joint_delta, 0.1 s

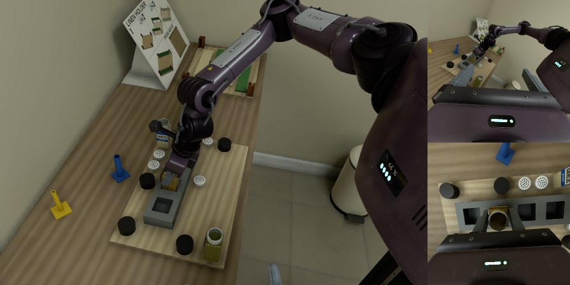R joints 59 74 -86 108 -53 -31 -44, 453 -364 91, 31 -12 -94, -36 -93 0, 44. L joints 26 52 -20 113 -67 41 -113, 396 68 370, -18 -97 -16, -90 9 44, 110. Torso joints 820. Camera 473 238 805, -16 -70 -70, -99 16 7

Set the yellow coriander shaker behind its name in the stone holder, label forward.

R499499500500500500501514
